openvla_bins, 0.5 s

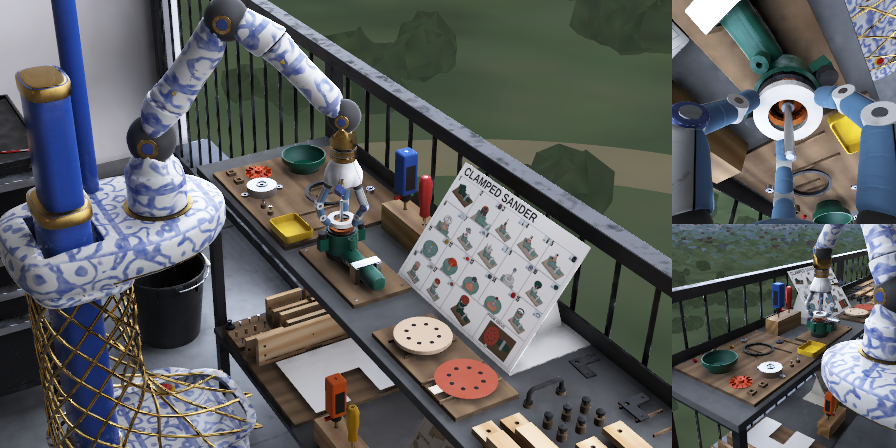R 16 -17 2376, -1 87 50, -81 -30 51, 57, tips 0 -33 146, 34 19 146, -32 19 146. Base. Camera 1298, 0 -86 -50

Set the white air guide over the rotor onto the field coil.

128 139 134 128 127 130 76 128 128 128 128 128 128 128 128 128 128 128 128
